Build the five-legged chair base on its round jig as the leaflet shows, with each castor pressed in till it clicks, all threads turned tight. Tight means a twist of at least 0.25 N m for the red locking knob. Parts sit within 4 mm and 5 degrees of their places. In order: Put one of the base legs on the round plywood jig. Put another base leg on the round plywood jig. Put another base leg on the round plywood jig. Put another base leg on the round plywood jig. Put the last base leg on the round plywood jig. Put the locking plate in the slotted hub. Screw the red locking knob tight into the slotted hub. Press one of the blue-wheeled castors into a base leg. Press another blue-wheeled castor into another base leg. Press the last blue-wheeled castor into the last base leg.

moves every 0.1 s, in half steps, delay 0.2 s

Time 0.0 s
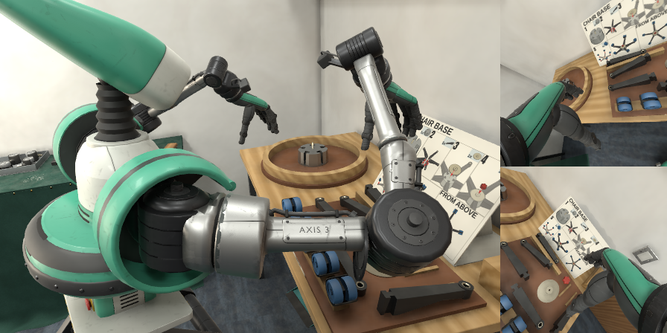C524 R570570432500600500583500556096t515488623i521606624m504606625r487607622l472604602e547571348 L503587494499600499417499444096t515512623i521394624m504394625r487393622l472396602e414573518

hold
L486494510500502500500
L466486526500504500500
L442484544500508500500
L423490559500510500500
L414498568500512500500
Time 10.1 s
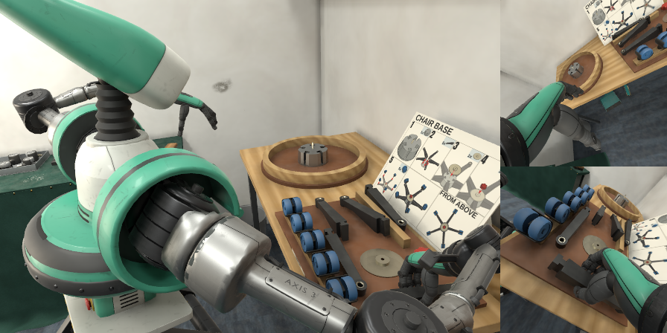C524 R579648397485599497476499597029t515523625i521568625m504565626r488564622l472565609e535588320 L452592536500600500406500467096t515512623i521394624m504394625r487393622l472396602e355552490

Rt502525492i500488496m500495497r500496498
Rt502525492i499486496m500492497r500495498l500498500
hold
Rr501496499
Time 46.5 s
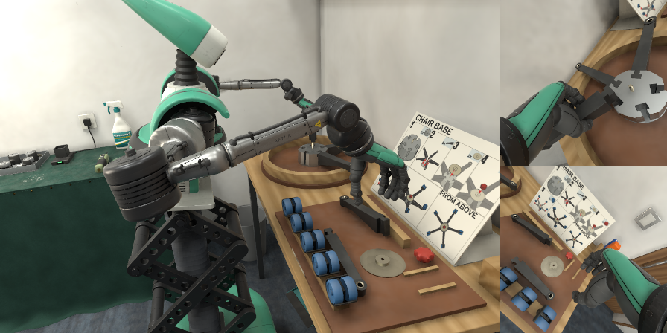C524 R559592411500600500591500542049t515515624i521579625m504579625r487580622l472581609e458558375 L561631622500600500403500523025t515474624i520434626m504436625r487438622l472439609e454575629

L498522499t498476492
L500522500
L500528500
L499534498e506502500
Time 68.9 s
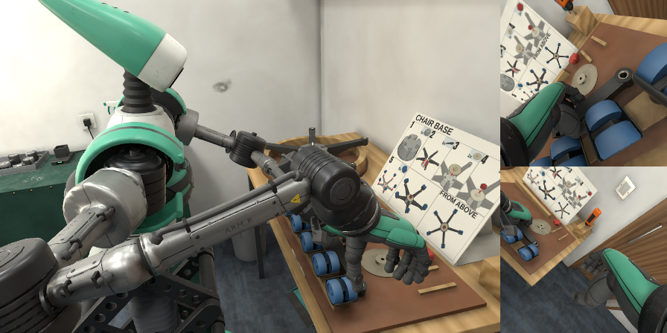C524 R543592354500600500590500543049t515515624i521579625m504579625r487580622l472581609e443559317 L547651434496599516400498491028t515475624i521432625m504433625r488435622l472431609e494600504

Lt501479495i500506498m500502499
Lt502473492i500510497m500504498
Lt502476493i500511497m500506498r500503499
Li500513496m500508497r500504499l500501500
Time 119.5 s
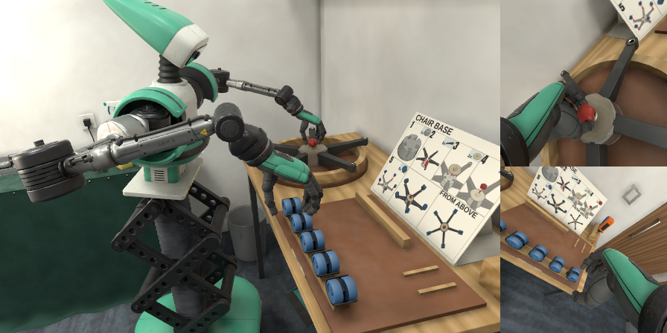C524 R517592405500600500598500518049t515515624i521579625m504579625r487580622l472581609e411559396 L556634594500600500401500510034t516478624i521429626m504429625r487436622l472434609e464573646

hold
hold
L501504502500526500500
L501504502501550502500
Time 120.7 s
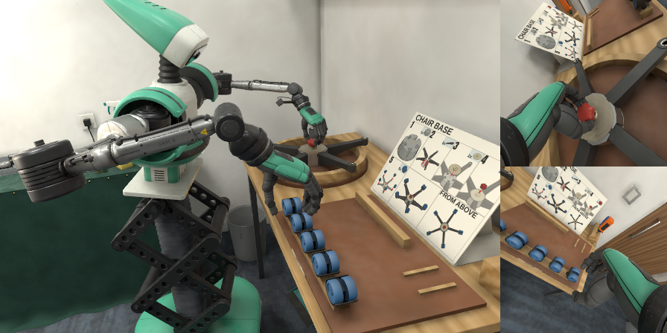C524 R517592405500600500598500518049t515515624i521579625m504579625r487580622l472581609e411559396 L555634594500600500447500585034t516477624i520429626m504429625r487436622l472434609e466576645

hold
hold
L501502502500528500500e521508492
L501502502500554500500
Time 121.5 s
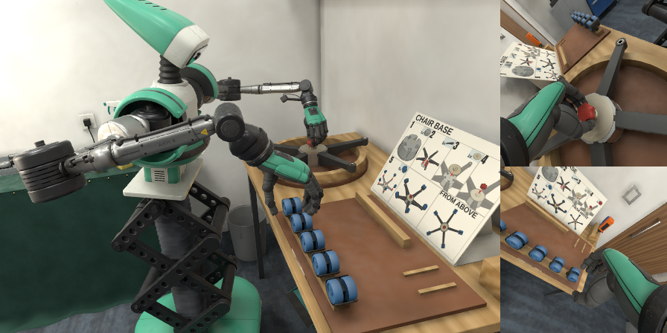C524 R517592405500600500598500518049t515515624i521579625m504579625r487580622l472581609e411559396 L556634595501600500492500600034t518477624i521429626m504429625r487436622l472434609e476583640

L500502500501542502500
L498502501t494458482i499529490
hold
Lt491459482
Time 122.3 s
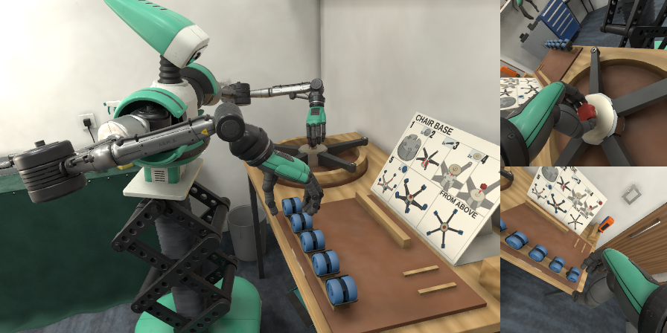C524 R517592405500600500598500518049t515515624i521579625m504579625r487580622l472581609e411559396 L556634595501600500529500596033t522477624i521428626m503430625r487436622l472434609e486588633

hold
Lt490459482
hold
Lt498469490i500523494m501509497
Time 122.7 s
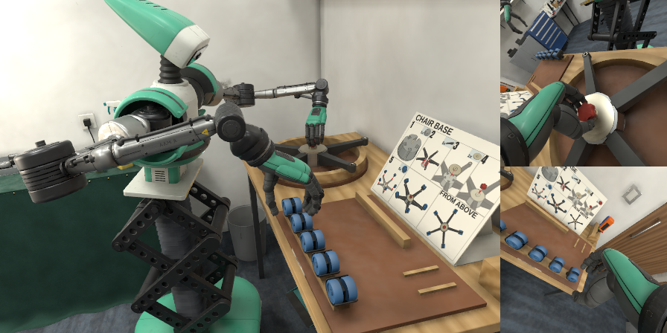C524 R518592405500600500598500518049t515515624i521579625m504579625r487580622l472581609e411559396 L556634595500600500544500590033t516477624i520428626m503431625r487436622l472434609e490588630

L499500502t499489498i500508499m501503499
Lt502500500i500499500m500499500r500499500l500499500
Lt501501500i500499500r500498500l500498500
Lt500501500i500499500m500498500r500497500l500497500
Lt500502500i500499500m500498500r500497500l500497500
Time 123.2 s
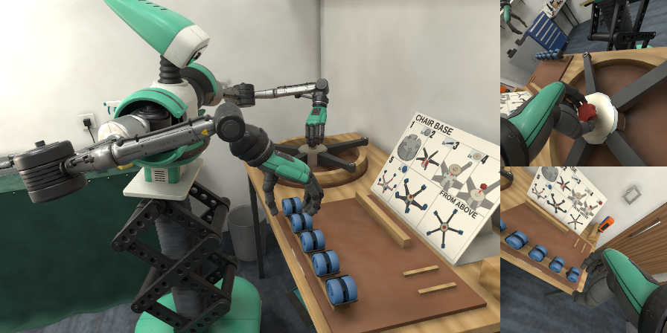C524 R518592405500600500598500518049t515515624i521579625m504579625r487580622l472581609e411559396 L556634595500600500545500589037t518479624i520426626m503429625r487436622l472434609e490588629

Lt499506499i500496499m500495499r500493500l500493500
Lt499509500i501490499m501488500r500488500l501488500
Lt498511500i501488499m501485500r500487500l500484500
Lt499507500i500494499m501492500r500487500
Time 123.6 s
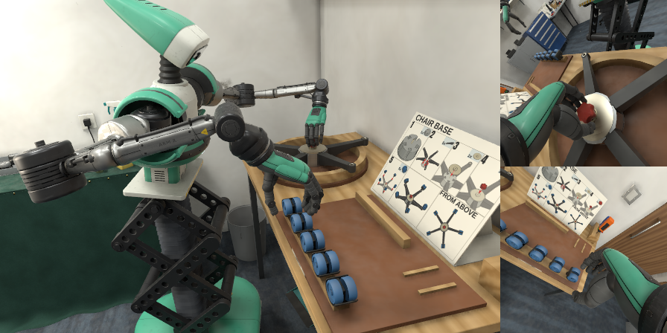C524 R517592405500600500598500518049t515515624i521579625m504579625r487580622l472581609e411559396 L556634595500600500545500589045t517483624i520422626m503425625r487430622l472427609e490588629

Lt499503500i500499500m501499500
L500496500t499501500m500501500l500497500
L499474498t499506500i500495500m500495500r500493500l500494499
L497448490t500507500i500493500m500493500r500493500l500494499
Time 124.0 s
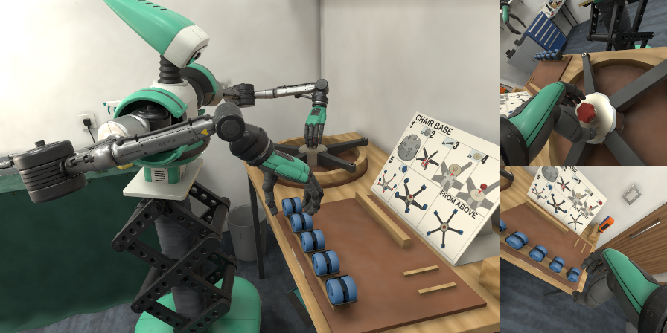C524 R517592405500600500598500518049t515515624i521579625m504579625r487580622l472581609e411559396 L556634595500600500545500589063t515492624i521414625m504414625r487415622l472413609e490588629

L487448460500494500500i500495500l500496498
L477464426502486499500e487492512
L471484404502484499500
L469494399501482502500
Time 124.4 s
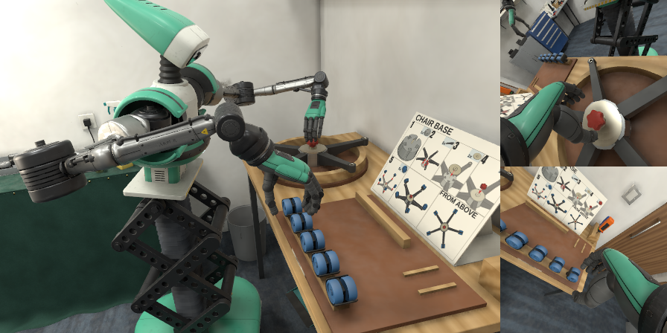C524 R518592405500600500598500518049t515515624i521579625m504579625r487580622l472581609e411559396 L554626590500600500542500591076t515498624i521408625m504408625r487408622l473409608e490587630

L468500397501482502500
L468500397500482500500
L468500395500482500500
L468500395500482500500
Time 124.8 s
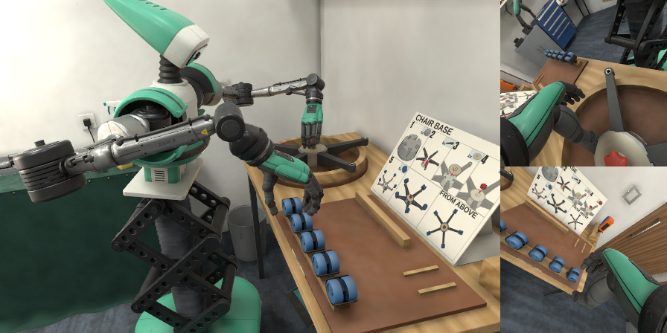C524 R517592405500600500598500518049t515515624i521579625m504579625r487580622l472581609e411559396 L548624569500600502531498595076t515499624i521408625m504408625r487408622l473410609e488588631

L468500395500482500500e519512480
L468502397500482500500
L470500396500482500500
L468500397500482500500
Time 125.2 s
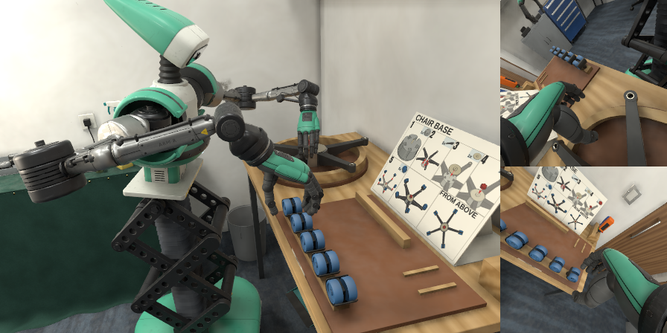C524 R517592405500600500598500518049t515515624i521579625m504579625r487580622l472581609e411559396 L541624547499600504518497598076t515499624i521408625m504408625r487408622l473410609e491591627

L468498397500482500500
L468500397500484500500
L468500397502484499500
L468500397501482498500
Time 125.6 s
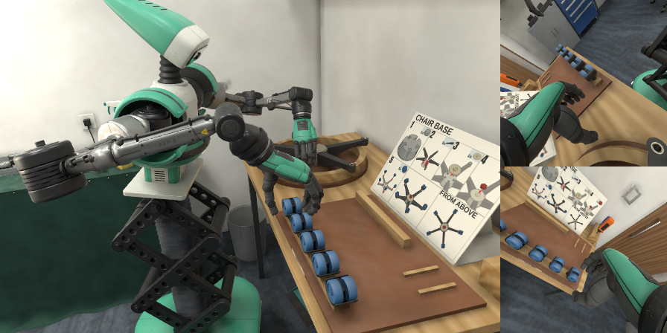C524 R517592405500600500598500518049t515515624i521579625m504579625r487580622l472581609e411559396 L533624522498600504504496600076t515499624i521408625m504408625r487408622l473410609e500596615

L468498397501482498500
L469500399500482500500
L470504402500482500500e528504423
L472510410502484499500
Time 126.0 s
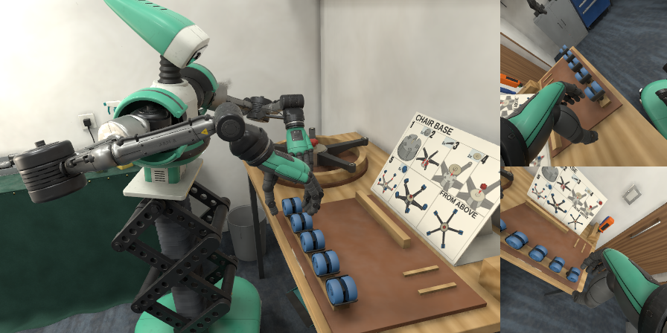C524 R517592405500600500598500518049t515515624i521579625m504579625r487580622l472581609e411559396 L527624503498600506492494600076t515499624i521408625m504408625r487408622l473410609e506598604

L480516437501490498500
L490524463499494498500
L496524487
L499514496
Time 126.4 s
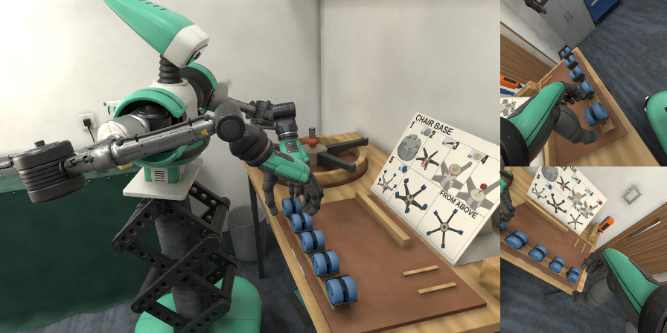C524 R517592405500600500598500518049t515515624i521579625m504579625r487580622l472581609e411559396 L522628487498600507482493598076t515499624i521408625m504408625r487408622l473410609e510599588

L501506502
hold
hold
hold
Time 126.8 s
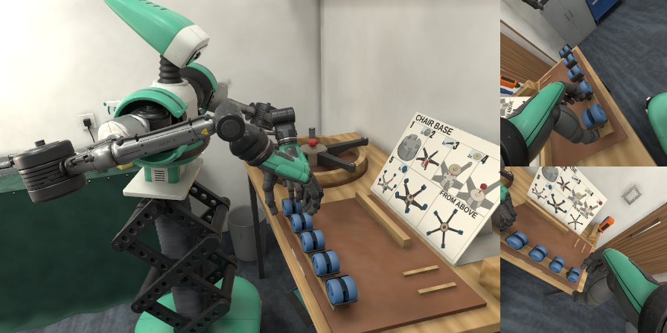C524 R518592405500600500598500518049t515515624i521579625m504579625r487580622l472581609e411559396 L522630486498600506482493598076t515499624i521408625m504408625r487408622l473410609e509600588

L500528500t500493500i500505500m500505500r500504500l500504500
L500558500l500504500
L500572500t500494500i500505500m500505500r500504500l499503500
L501564502t500494500i500505500m500505500r500504500l499499499
L499538502t500495500i500505500m500505500r500504500l499497498
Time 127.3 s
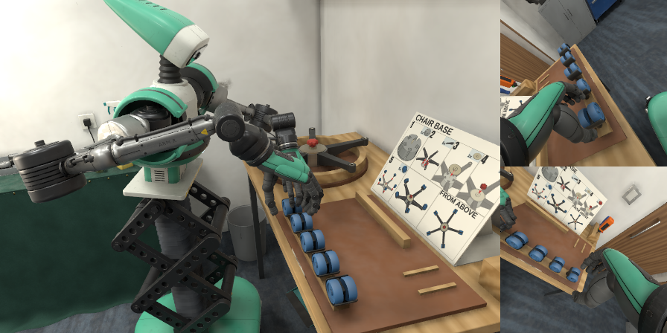C524 R517592405500600500598500518049t515515624i521579625m504579625r487580622l472581609e411559396 L521635486498600506482493598067t515494624i521412625m504412625r487411622l474415610e508603588

L499514502t500495500i500505500m500505500r500505500l499496498
Lt500496500i500505500m500505500r500505500l499492498
Lt500496500i500505500m500505500r500505500
Lt500496500i500505500m500505500r500505500
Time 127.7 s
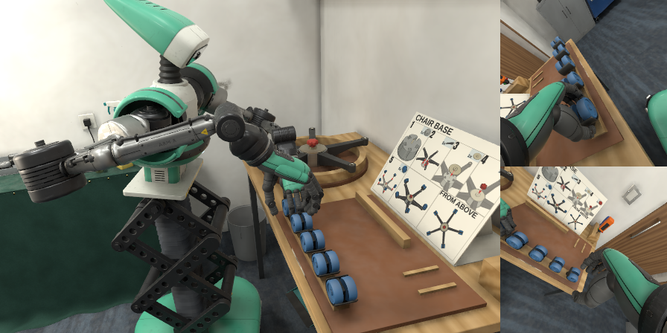C524 R517592405500600500598500518049t515515624i521579625m504579625r487580622l472581609e411559396 L521644486498600506482493598054t515487624i521419625m504418625r487417622l473417611e506606589

Lt500494500i500503500m500501500r500506500
Lt501476496i500511499m500505499
Lt503461488i500520496m500510497r500506499l500501500
Lt503457485i499524495m500513497r501507498l500502501
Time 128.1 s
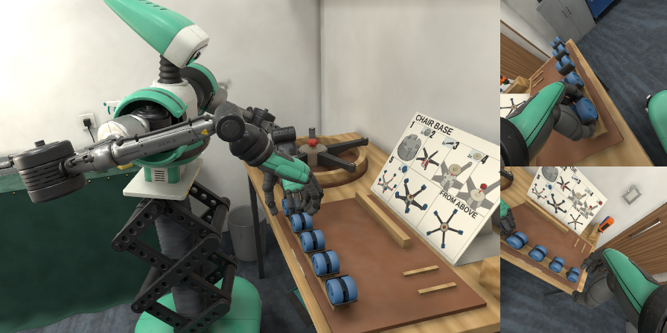C524 R517592405500600500598500518049t515515624i521579625m504579625r487580622l472581609e411559396 L521644486498600506482494598050t515485624i521421625m504421625r487422622l472410609e506606589

Lt503457484i499526494m500515497r501508498
Li500527494l500502501
Ll500501500
Lm501514496
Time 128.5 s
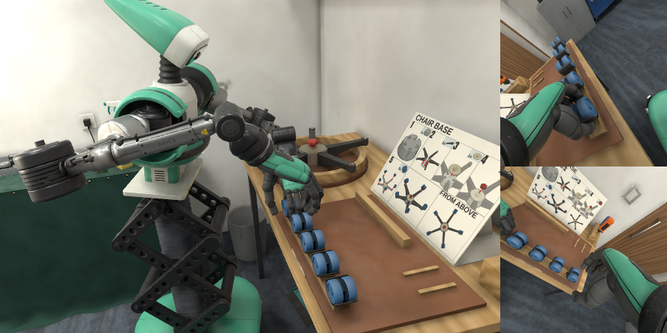C524 R517592405500600500598500518049t515515624i521579625m504579625r487580622l472581609e411559396 L521644486498600506482494598045t517482624i520422625m504422625r487423622l472412609e505606590

hold
L500488500
L501458502
L498426507501504502500
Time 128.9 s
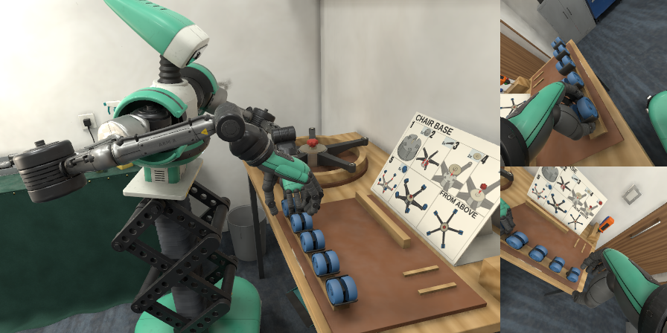C524 R517592405500600500598500518049t515515624i521579625m504579625r487580622l472581609e411559396 L521644486498600505482494598045t517482625i521422626m504422625r488423622l473416611e506606590

L495404524501510502500
L492408546500520500500t501457483i499525493m500512497r500507499l499496499
L488432568500530500500
L487462585499536502500
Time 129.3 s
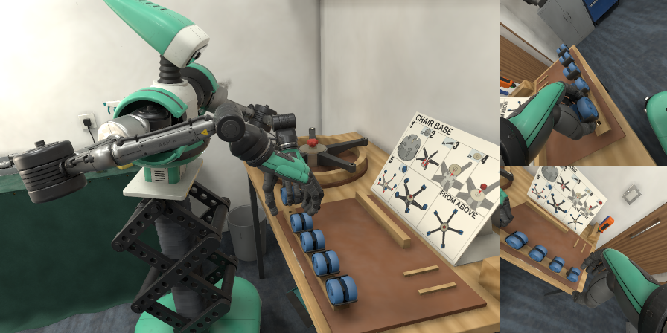C524 R518592405500600500598500518049t515515624i521579625m504579625r487580622l472581609e411559396 L521631488497600505485494599044t517482624i521422626m504423625r488423622l473416611e508602590

L487482591499540504500
L487494591499540504500
L487500591499540502500t500458483
L489502593499540502500e466484564
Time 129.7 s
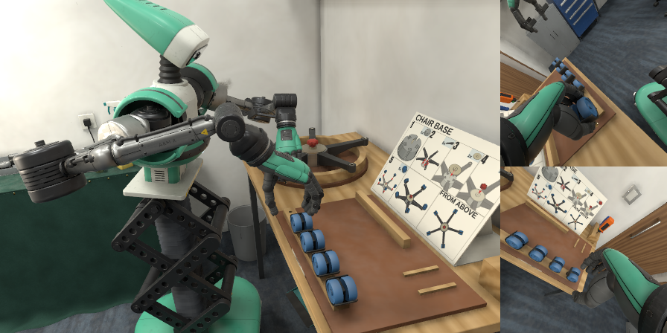C524 R518592405500600500598500518049t515515624i521579625m504579625r487580622l472581609e411559396 L519622504498600505509496599044t517481624i521422625m504423625r487422622l472414610e506598603

L487500593499540502500
L487500591499540502500
L487500591499540502500
L489500591499540502500
